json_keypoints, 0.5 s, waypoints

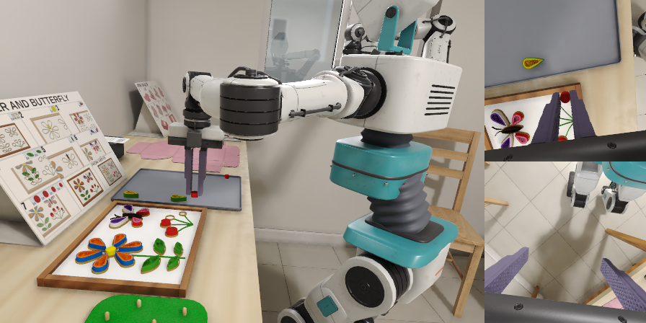R 312 -203 273, 0 0 -100, 0 100 0, 128. L 297 447 69, 0 -1 -100, -68 -73 1, 17. Base. Camera -318 856 370, 71 -65 -28, -65 -75 9
{"right": {"points": [311.9, -203.3, 393.2, 311.9, -276.9, 273.0, 312.0, -128.9, 273.4]}, "left": {"points": [296.6, 448.4, 189.2, 284.2, 433.3, 69.3, 309.6, 460.8, 69.1]}, "base": [0.0, 0.0, 0.000]}

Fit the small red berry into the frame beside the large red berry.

{"right": {"points": [311.8, -203.0, 393.4, 311.9, -276.8, 273.3, 311.9, -128.8, 273.5]}, "left": {"points": [290.0, 517.7, 167.3, 279.4, 505.6, 47.3, 300.8, 530.0, 47.3]}}
